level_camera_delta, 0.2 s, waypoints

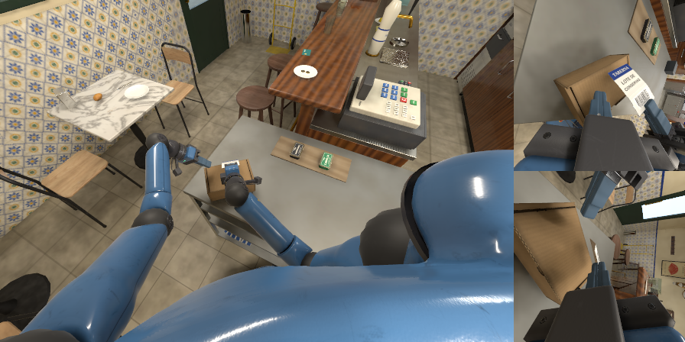R -108 646 448, -20 51 84, -11 -86 50, 0. L -220 686 490, 65 75 11, 75 -62 -23, 0. Base. Head -17 57. Camera 834, 0 83 55, 100 0 0

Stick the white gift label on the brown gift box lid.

R483504497502498500501 L500500500500500500501
